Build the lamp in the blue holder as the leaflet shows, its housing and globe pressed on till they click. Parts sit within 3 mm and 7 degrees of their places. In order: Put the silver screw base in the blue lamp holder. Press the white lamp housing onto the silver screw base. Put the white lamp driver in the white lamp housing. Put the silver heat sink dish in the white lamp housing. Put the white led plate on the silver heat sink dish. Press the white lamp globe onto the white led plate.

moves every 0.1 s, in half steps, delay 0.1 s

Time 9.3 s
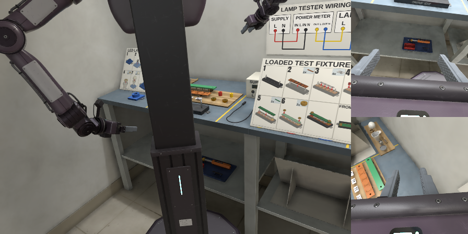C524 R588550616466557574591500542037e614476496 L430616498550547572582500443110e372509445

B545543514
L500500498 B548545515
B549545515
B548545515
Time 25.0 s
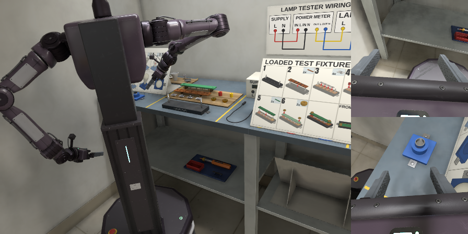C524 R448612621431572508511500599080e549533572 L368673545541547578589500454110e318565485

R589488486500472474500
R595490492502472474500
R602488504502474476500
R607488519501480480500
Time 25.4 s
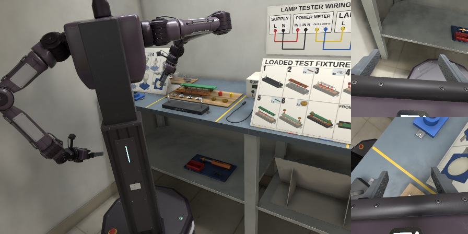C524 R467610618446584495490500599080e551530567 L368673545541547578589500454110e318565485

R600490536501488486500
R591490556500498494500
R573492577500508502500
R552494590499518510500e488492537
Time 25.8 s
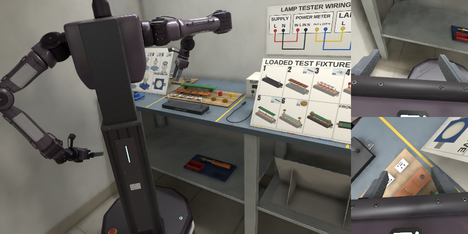C524 R490608626455589491481500598080e551529567 L368673545541547578589500454110e318565485

R532494592499524516500e481492539
R518494589499528520500
R509496583501530522500
R503496578503532522500
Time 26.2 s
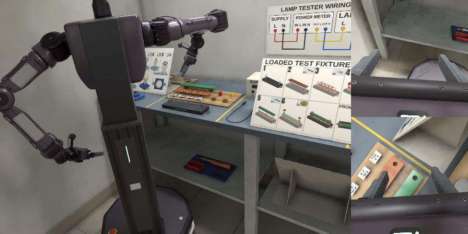C524 R498607646444583499498501600080e548529575 L368673545541547578589500454110e318565485

R497496576503532522500
R493496576505530522500
R489496579507530520500
R485498585507532520500
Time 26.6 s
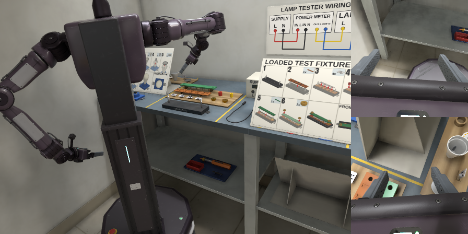C524 R498606664432572514521501598080e545531580 L368673545541547578589500454110e318565485

R480500595509532521500
R474502599509528519500
R468506588507520512500
R468510568506514506500
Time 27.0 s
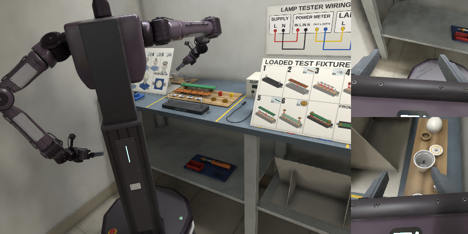C524 R494607685427560533542501591080e541537587 L368673545541547578589500454110e318565485

R480506537
hold
R500496498
hold
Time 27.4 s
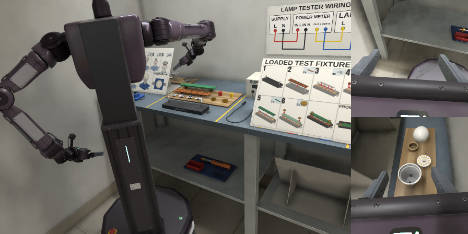C524 R490608695428557539548500588080e536540593 L368673545541547578589500454110e318565485

R496502500
R486520505
R477536511
R477538509
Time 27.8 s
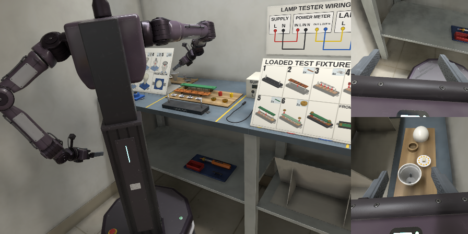C524 R489610695428557539548500588080e535541593 L368673545541547578589500454110e318565485

R482530507
R486524505
R486520505
R486520503
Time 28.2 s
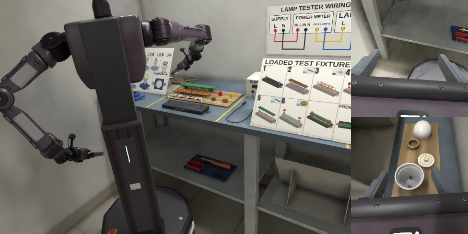C524 R485618698428557539548500588080e530545597 L368673545541547578589500454110e318565485

R488520503
R492512501
hold
hold
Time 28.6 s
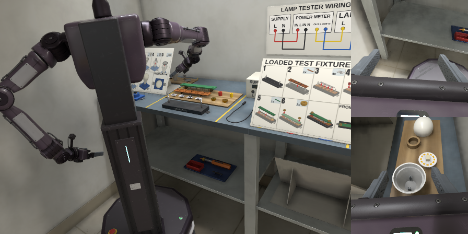C524 R482622699428557539548500588080e527548599 L368673545541547578589500454110e318565485

R500496498500500500461
hold
hold
hold
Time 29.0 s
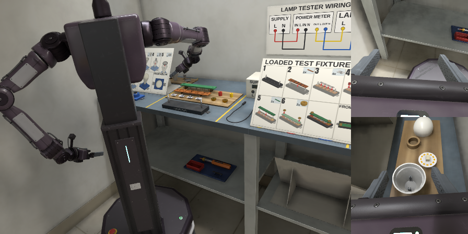C524 R483622699428557539548500588080e527548599 L368673545541547578589500454110e318565485

hold
hold
hold
hold
R500480498
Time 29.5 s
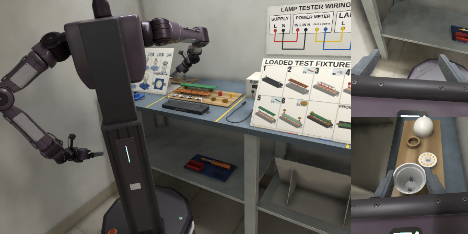C524 R482622699428557539548500588054e527548599 L368673545541547578589500454110e318565485

R500460498
R500434500
R500414500
R500400500
